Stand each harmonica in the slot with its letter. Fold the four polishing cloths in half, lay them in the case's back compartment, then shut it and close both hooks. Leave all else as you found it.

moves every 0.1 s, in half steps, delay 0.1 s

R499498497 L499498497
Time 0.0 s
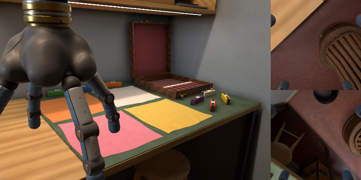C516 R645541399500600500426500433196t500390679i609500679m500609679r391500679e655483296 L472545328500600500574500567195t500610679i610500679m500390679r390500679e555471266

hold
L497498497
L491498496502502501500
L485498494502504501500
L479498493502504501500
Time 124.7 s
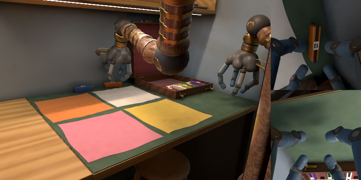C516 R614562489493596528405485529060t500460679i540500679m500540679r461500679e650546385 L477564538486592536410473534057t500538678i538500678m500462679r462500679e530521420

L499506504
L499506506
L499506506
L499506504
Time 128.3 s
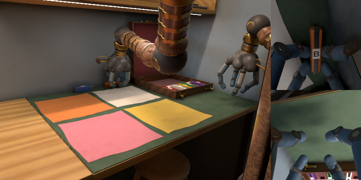C516 R614562489493596528405485529060t500460679i540500679m500540679r461500679e650546385 L477574541486592536410473534029t500525677i524498676m502476676r477501676e528521421

Lt500495498
Li492503496r508497496
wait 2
Li492504496m496508496r508496496
L501496496
L503492494
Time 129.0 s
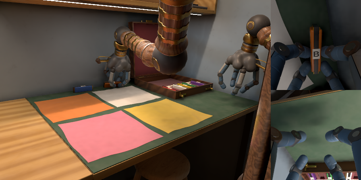C516 R614562489493596528405485529060t500460679i540500679m500540679r461500679e650546385 L477574541486592536410473534029t500525677i524499676m502476676r477501676e528521421

L505488491
L508482489
L508480485
L513478482500496500500
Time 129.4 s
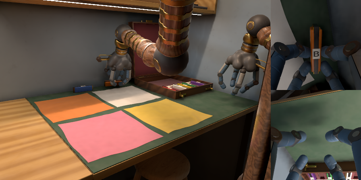C516 R614562489493596528405485529060t500460679i540500679m500540679r461500679e650546385 L478571540486592536410473534029t500525677i524499676m502476676r477501676e529522420

L518478476500492498500i492505496m495508496r508495496
L523480471500488498500
L528484464501484496500e526512478
L533488458503478496500e531516470
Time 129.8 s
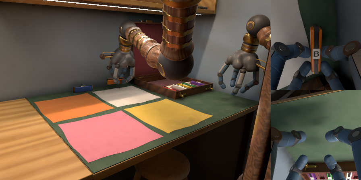C516 R614562489493596528405485529060t500460679i540500679m500540679r461500679e650546385 L482567534484592535408474527029t500525677i524499676m502476676r477501676e532524416

L540490453501474494500e530518466
L542492450501472494500i492506496m494508496r508494496e528518466
L542492450501472494500e528518464
L542494450501470494500
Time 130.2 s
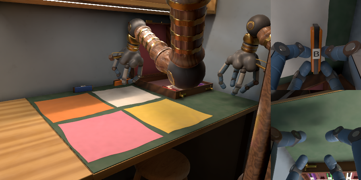C516 R615562489493596528405485529060t500460679i540500679m500540679r461500679e650546385 L491565524481592534403477508029t500525677i524499676m502476676r477501676e539529408

L542494452501470494500
L542492454501472494500
L543492456501472494500
L545494460499470492500e527502480
